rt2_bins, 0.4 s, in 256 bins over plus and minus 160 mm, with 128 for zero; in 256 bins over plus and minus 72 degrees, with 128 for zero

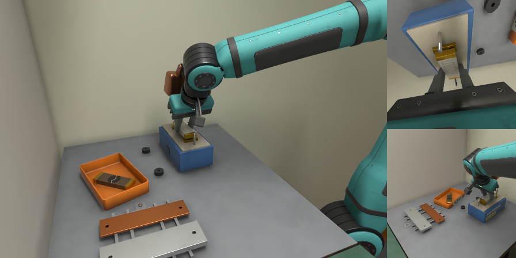R 551 -70 96, 27 -44 -86, 85 53 0, 32. Camera 436 609 402, 12 -90 -42, -99 -13 0

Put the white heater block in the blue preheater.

0 128 128 119 128 128 128 200
